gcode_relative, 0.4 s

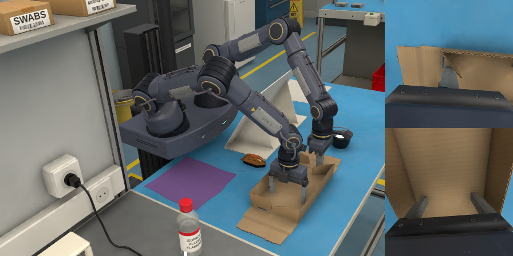R 534 -87 15, 0 0 -100, 100 4 0, 99. L 566 94 43, 0 0 -100, 5 -100 0, 0. Base. Camera 1032 -1103 880, -59 66 -47, 77 63 -8

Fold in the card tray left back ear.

T1 G91 G1 X0.0 Y0.0 Z0.0 A0.0 B0.0 C0.0 S99.6
T2 G91 G1 X19.0 Y-20.0 Z0.0
